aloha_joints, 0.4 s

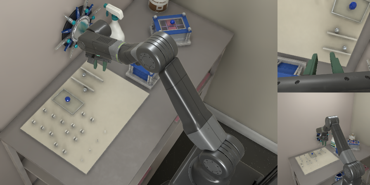R joints 5 56 57 0 66 64, 693 -123 155, 0 0 -100, 94 35 0, 30. Torso joints 537. Base. Camera 78 642 1445, 26 -49 -83, -82 -57 8
[0.092, 0.983, 1.001, 0.005, 1.159, 1.121, 0.27, 0.537, 0.000, 0.000, 0.000]

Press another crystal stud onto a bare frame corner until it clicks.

[0.008, 1.050, 0.937, 0.000, 1.151, 1.512, 0.27, 0.536, 0.000, 0.000, 0.000]
